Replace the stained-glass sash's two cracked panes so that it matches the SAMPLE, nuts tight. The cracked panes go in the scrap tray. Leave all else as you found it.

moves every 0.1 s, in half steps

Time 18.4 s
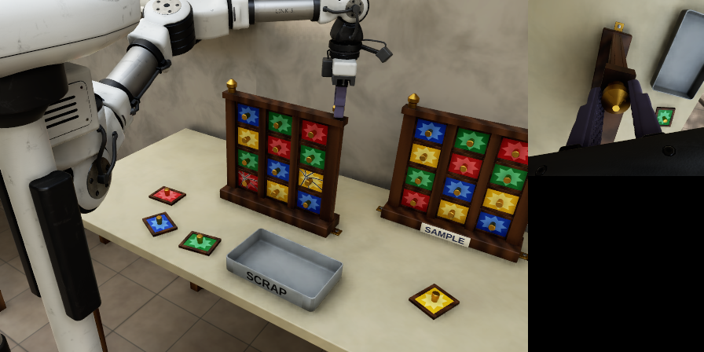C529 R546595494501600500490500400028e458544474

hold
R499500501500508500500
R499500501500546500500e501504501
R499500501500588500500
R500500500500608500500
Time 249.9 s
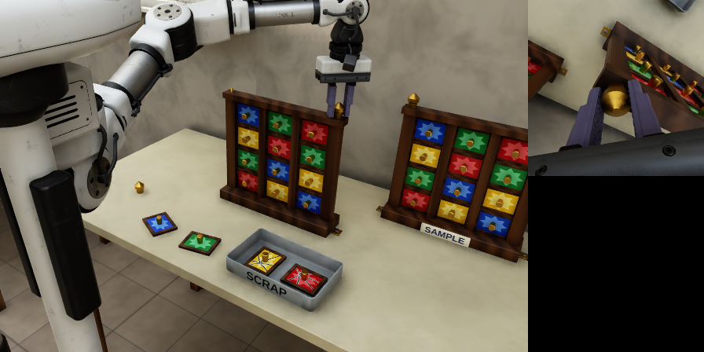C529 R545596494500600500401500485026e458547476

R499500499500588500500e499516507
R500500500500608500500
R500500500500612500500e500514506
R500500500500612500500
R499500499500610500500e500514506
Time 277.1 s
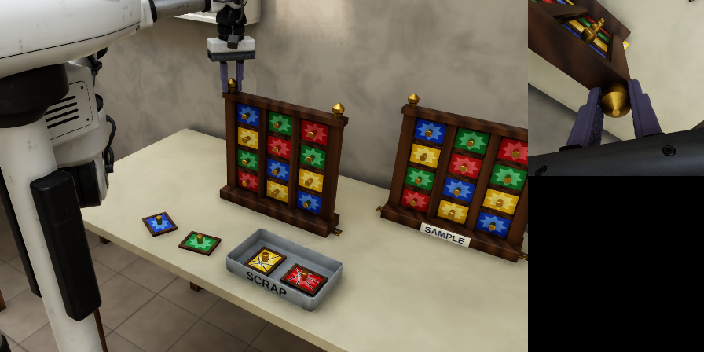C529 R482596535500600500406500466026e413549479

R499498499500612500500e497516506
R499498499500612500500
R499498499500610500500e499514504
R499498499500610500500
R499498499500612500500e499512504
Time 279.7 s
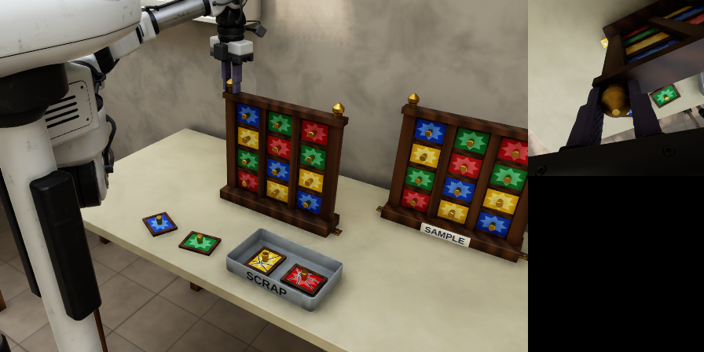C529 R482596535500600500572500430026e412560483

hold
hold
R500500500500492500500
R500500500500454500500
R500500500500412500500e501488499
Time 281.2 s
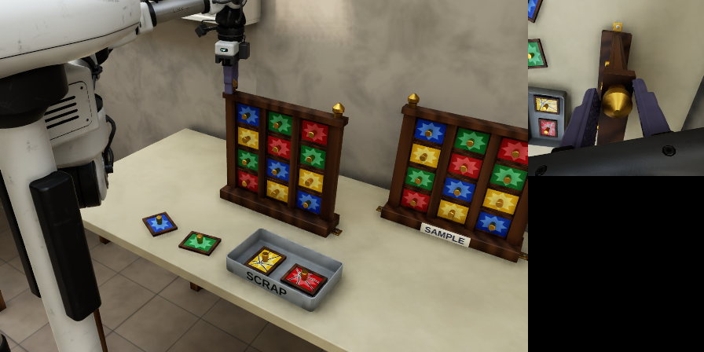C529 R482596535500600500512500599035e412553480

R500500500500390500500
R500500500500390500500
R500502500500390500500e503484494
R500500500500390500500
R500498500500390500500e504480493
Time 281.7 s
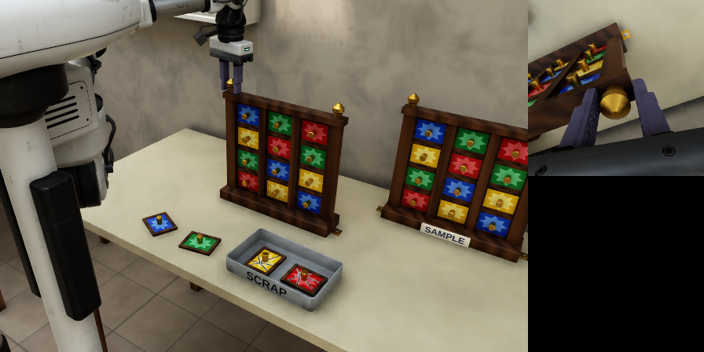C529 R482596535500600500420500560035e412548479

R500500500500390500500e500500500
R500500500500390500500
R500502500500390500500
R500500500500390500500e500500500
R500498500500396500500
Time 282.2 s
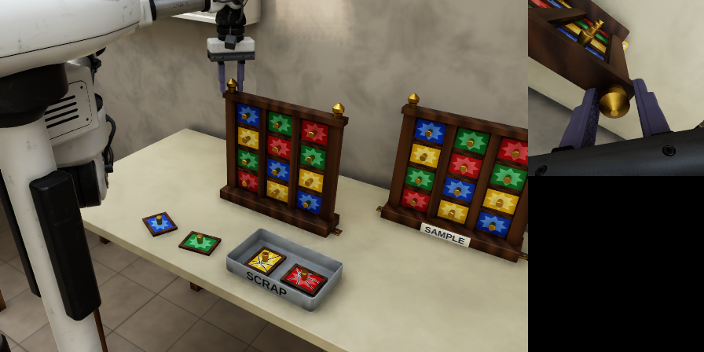C529 R482596535500600500408500462035e413548479

R500500500500436500500
R500500500500478500500
hold
R500500500500500500465
hold
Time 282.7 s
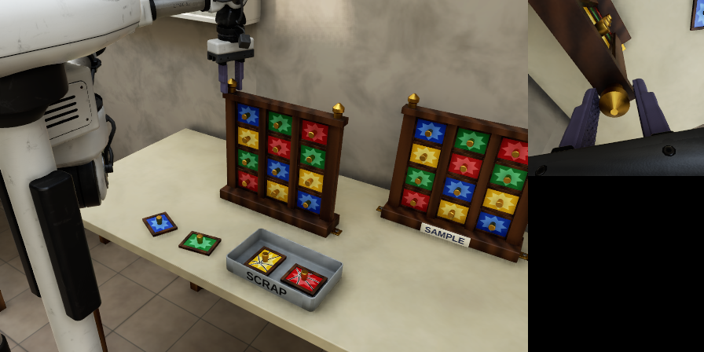C529 R482596535500600500422500437035e413548479

hold
hold
R499500499500508500500
R499500499500546500500
R499500499500588500500
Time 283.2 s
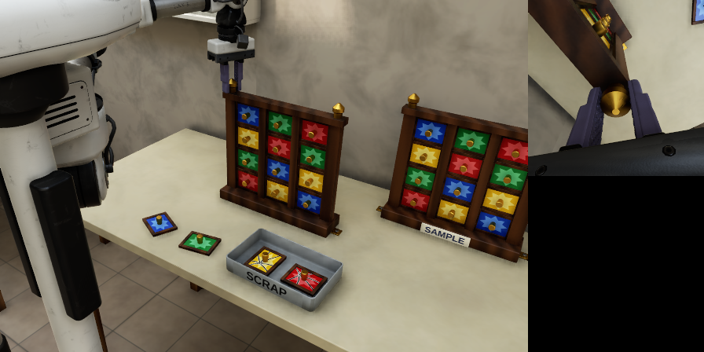C529 R482596535500600500414500449026e413549479

R499500499500608500500e497516506
R499500499500612500500
R499500499500612500500e496516504
R499500499500612500500
R499500499500612500500e497512503
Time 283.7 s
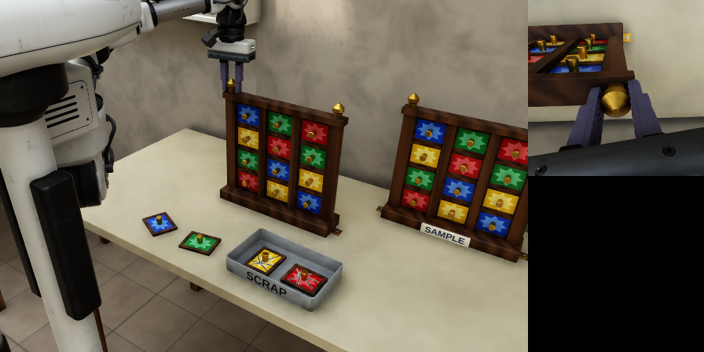C529 R482596535500600500407500537026e412554481

R497500497500612500500
R497500497500612500500e499510504
R497500497500612500500
R496500499500612500500e499514504
R497500500500612500500
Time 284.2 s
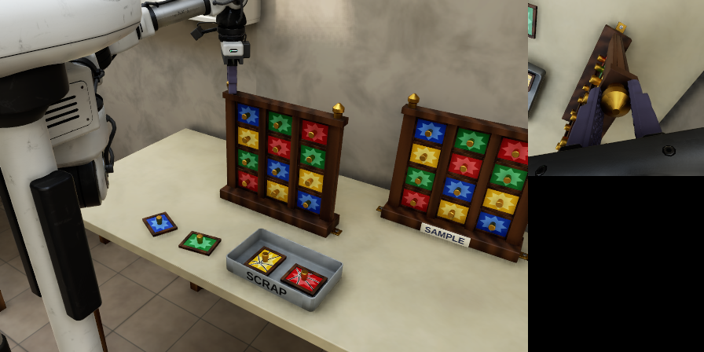C529 R483596535500600500485500599026e412557482

R497500500500612500500e502508504
R497500500500612500500
R497500500500612500500
R497500500500612500500e500510503
R497500500500612500500
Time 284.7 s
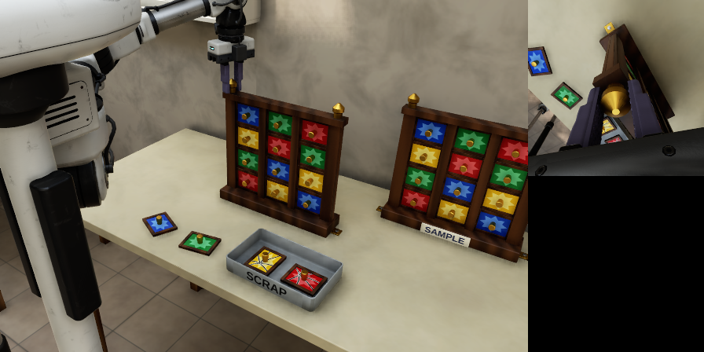C529 R483596535501600500578499562026e412560482

R497500500500610500500e501498501
R497500500500610500500e498482496
R497500500500610500500
R497500500500610500500e501500501
R497500500500604500500
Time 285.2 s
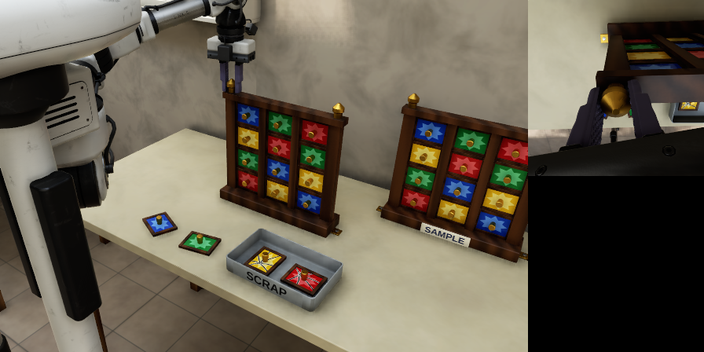C529 R482596535501600500589499454026e412559482

R497500500500564500500
R497500500500522500500
hold
hold
R497500500500500500510
R497500500500500500509
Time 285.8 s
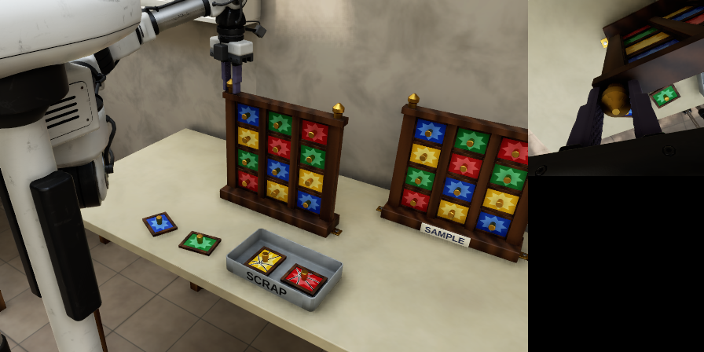C529 R482596535501600500572499430026e412560483

hold
hold
hold
R501500499500498500500
R503500500500490500500
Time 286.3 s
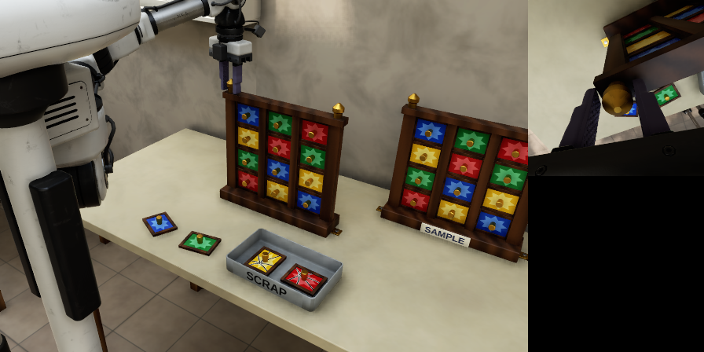C529 R482596535501600500572500430035e412560483

R500500500500454500500e503490500
R500500500500412500500
R500500500500394500500e500488497
R500500500500390500500
R500500500500390500500e500486497
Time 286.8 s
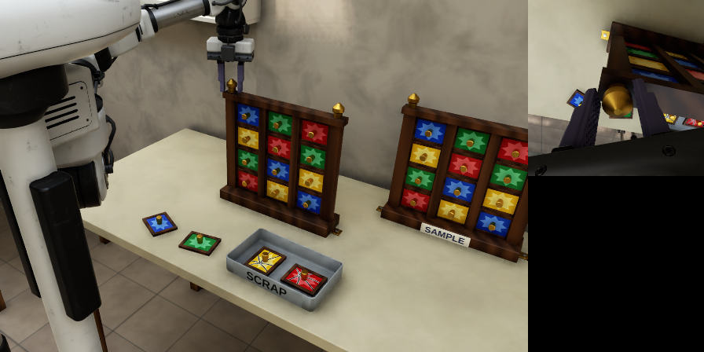C529 R482596535500600500600500499035e412558482

R500500500500390500500
R500500500500390500500e500486497
R500500500500390500500
R500500500500388500500e501484496
R500500500500388500500
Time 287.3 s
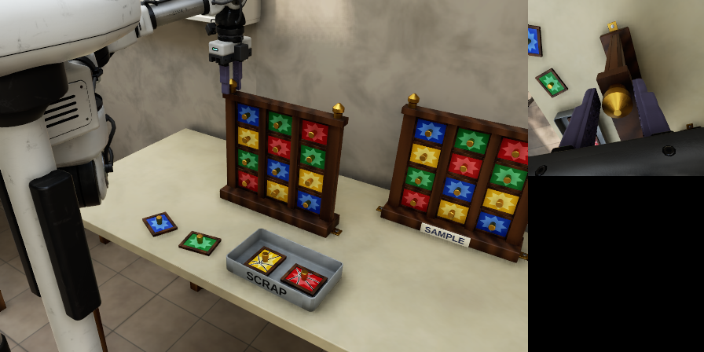C529 R482596535500600500551500586035e412555481

R500500500500390500500e501484496
R500500500500390500500
R500500500500390500500e504482496
R500500500500390500500
R500500500500390500500e503482494
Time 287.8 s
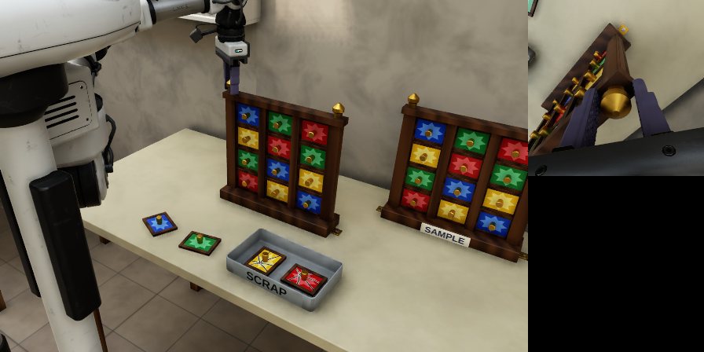C529 R482596535500600500461500592035e412550479

R500500500500390500500
R500498500500390500500e505482494
R500500500500390500500e503492497
R500500500500390500500
R500500500500390500500
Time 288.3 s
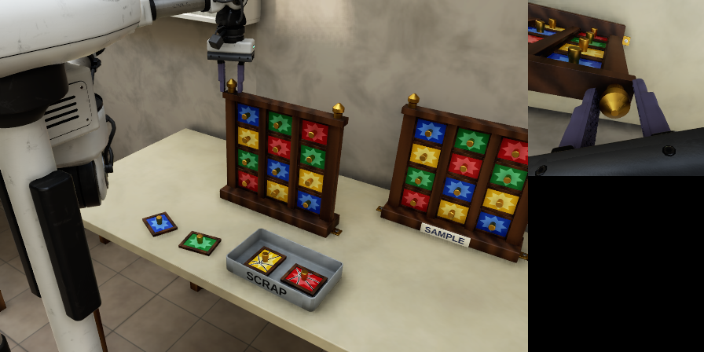C529 R482596535500600500400500503035e413547478

R500500500500388500500e500504503
R501500499500396500500
R500500500500436500500e499508501
R500500500500478500500
hold
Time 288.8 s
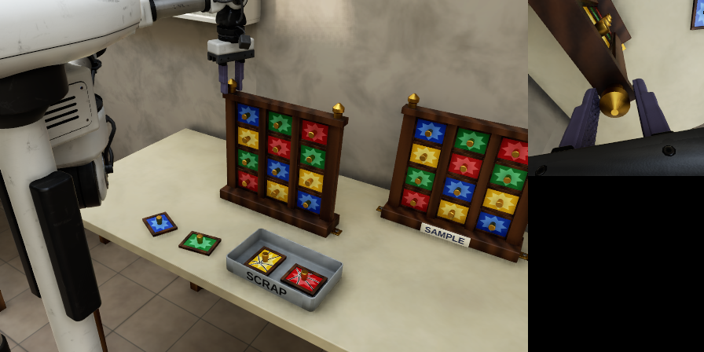C529 R482596535500600500422500437035e413548479

R500500500500500500465
hold
hold
hold
hold
hold
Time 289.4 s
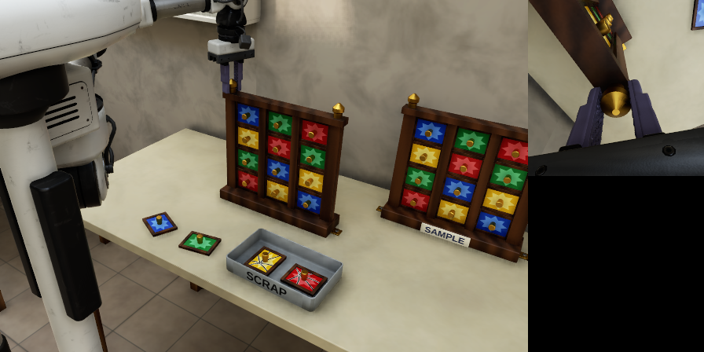C529 R482596535500600500422500437026e413548479

R499500499500508500500
R499500499500546500500
R499500499500588500500e497514506
R499500499500608500500
R499500499500612500500e497514506
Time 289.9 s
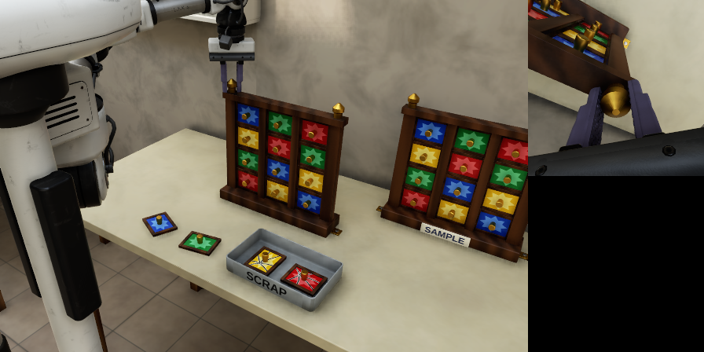C529 R482596535500600500400500497026e412551480

R499500499500612500500
R499500499500610500500e500512506
R499500499499610501500
R499500499499612501500e500512503
R499500499500612500500
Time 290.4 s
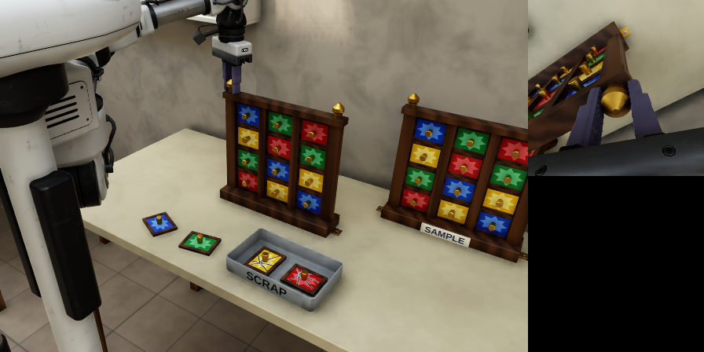C529 R482596535500600500447500585026e412555481

R496500499500610500500e500512506
R497500500500610500500
R497500500500610500500e497514503
R499500499500612500500
R497500500500612500500e500508503
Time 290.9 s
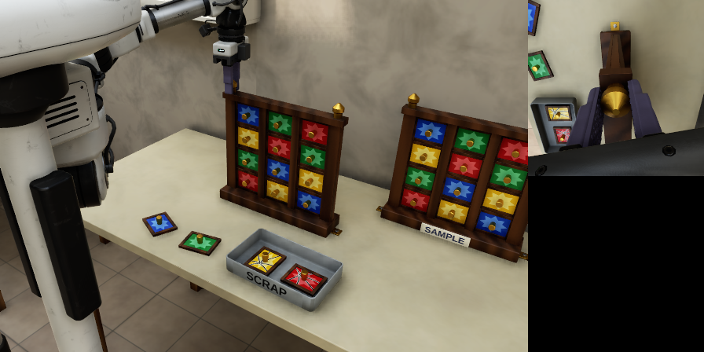C529 R483596535500600500537499593026e412559482

R497500500500610500500
R497500500500610500500e500508503
R497500500500610500500
R497500500500610500500e501500501
R497500500500610500500e498484496
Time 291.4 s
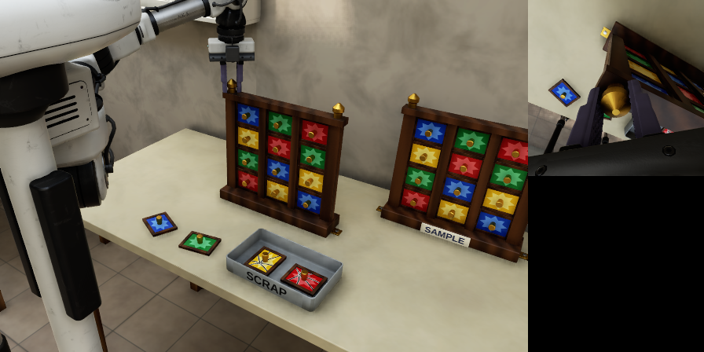C529 R482596535501600500600499504026e412561483

R497500500500610500500e500486497
R497500500500610500500
R497500500500604500500e500508503
R497500500500568500500
R499500499500526500500
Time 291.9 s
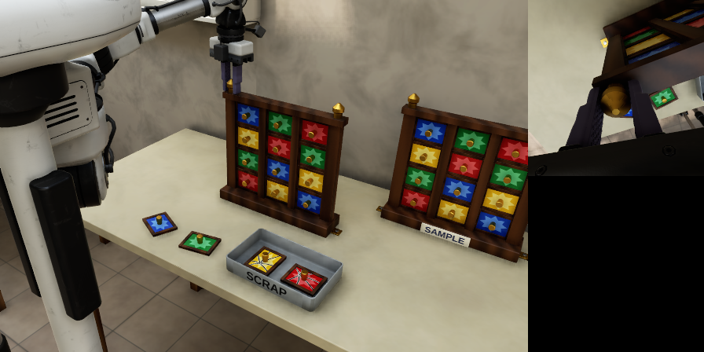C529 R482596535501600500573500432026e412560482

hold
hold
R497500500500502500520
hold
hold
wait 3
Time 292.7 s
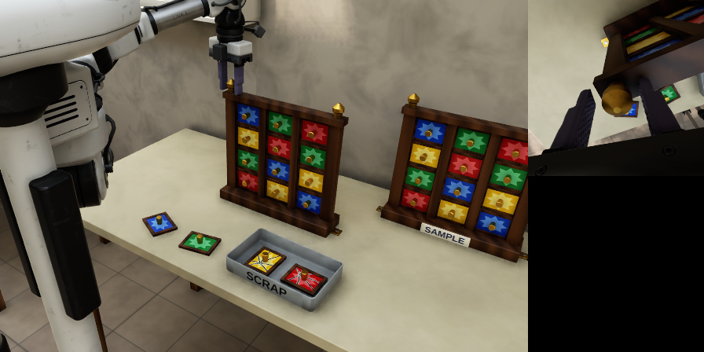C529 R482596535501600500572500431046e412560482

hold
hold
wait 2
R500488500
R500474500500498500524
R501452499500490500500
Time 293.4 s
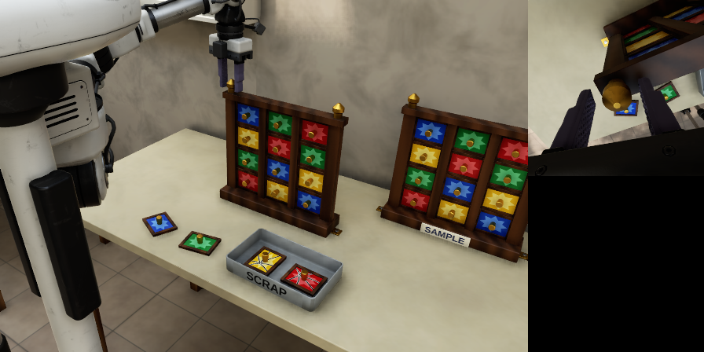C529 R482594535501600500572500431046e412559482

R498436496500478500500
R489438482499466501500e498460487
R478452467500454500500
R465472447500444500500
R454488432500438500500e428484473
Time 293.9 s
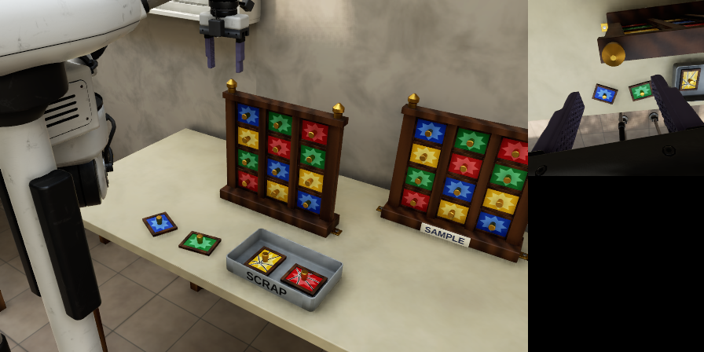C529 R478580528501600500592499461070e408551479

R452494428500436500500e423482466
R455496430499442501500e432484465
R467498447499464501500e453490474
R480500469500484500500e471498485
R491500486e487500494
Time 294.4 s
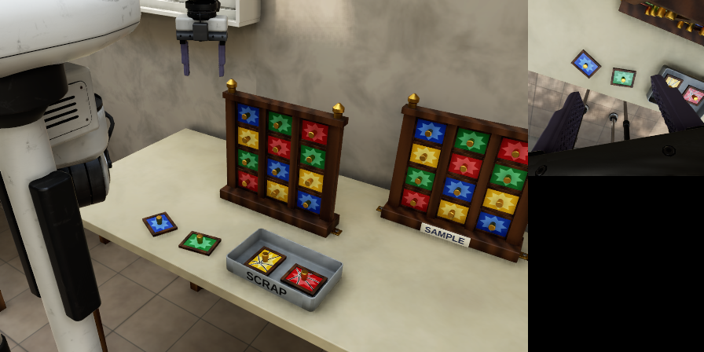C529 R468579513500600501600500501070e392548471

Re497498497
R500500500497500500500
R500500500
hold
hold
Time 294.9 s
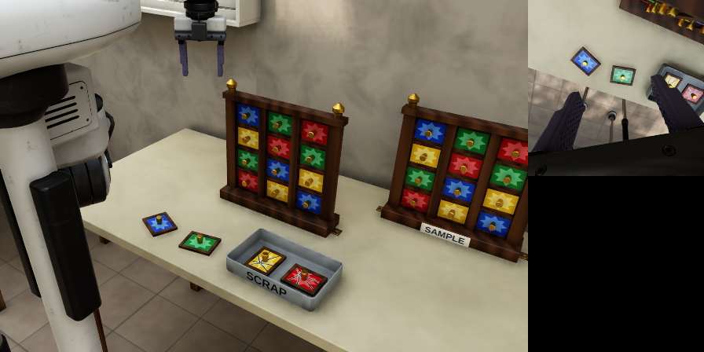C529 R467579512500600500600500502070e392548471

hold
hold
hold
hold
hold
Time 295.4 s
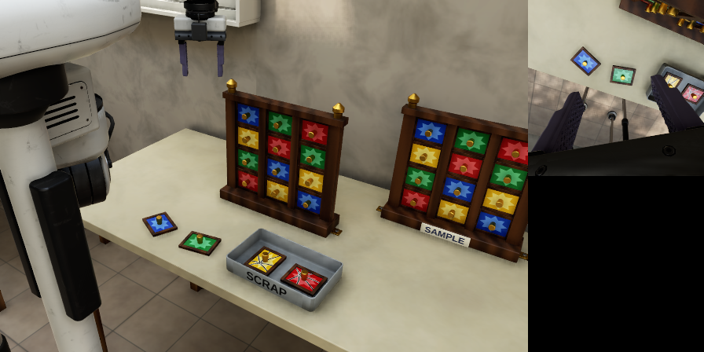C529 R467579512500600500600500502070e392548471

hold
hold
hold
hold
hold
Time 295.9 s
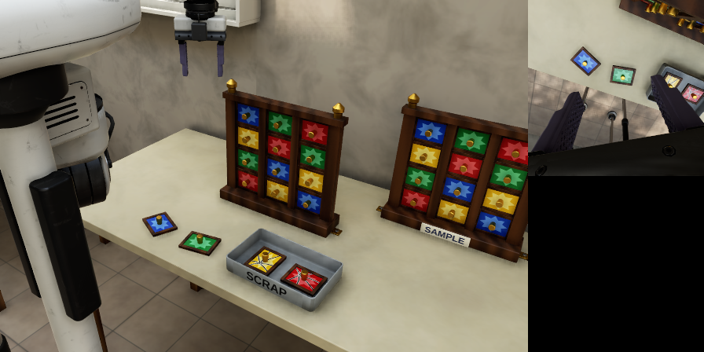C529 R467579512500600500600500502070e392548471

done
